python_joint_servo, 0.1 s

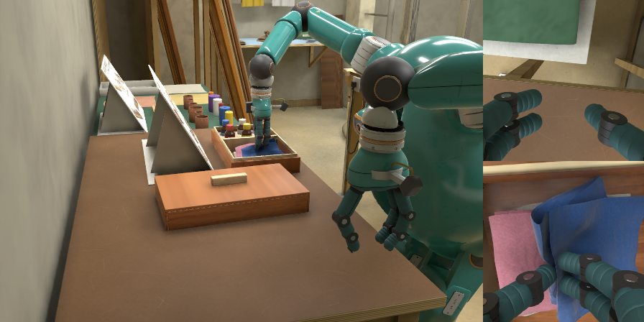R joints 121 95 -119 130 94 -64 -38, 355 -323 60, 0 0 -100, -2 100 0, 0, tips 0 -14 145, 12 3 146, -12 3 147. L joints 93 110 -76 118 -74 83 34, 365 427 152, 0 0 -100, 100 10 0, 36, tips 0 27 145, 12 -26 146, -12 -26 147. Torso joints 455. Base. Camera 675 993 502, -18 -92 -34, -98 19 0
right.servo_j([2.110, 1.662, -2.077, 2.269, 1.646, -1.124, -0.671])
right.gripper.move(0.000)
right.move_thumb(0.000, -0.014, 0.145)
right.move_index(0.012, 0.003, 0.146)
right.move_middle(-0.012, 0.003, 0.147)
left.servo_j([1.626, 1.927, -1.333, 2.054, -1.287, 1.456, 0.593])
left.gripper.move(0.036)
left.move_thumb(0.000, 0.027, 0.145)
left.move_index(0.012, -0.026, 0.146)
left.move_middle(-0.012, -0.026, 0.147)
torso.move(0.455)
base.move(0.000, 0.000, 0.000)

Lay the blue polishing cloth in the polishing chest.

right.servo_j([2.102, 1.659, -2.079, 2.264, 1.640, -1.116, -0.673])
right.move_thumb(0.000, 0.012, 0.131)
right.move_index(0.012, -0.015, 0.135)
right.move_middle(-0.012, -0.018, 0.135)
left.move_thumb(0.000, 0.028, 0.145)
left.move_index(0.012, -0.027, 0.146)
left.move_middle(-0.012, -0.026, 0.146)
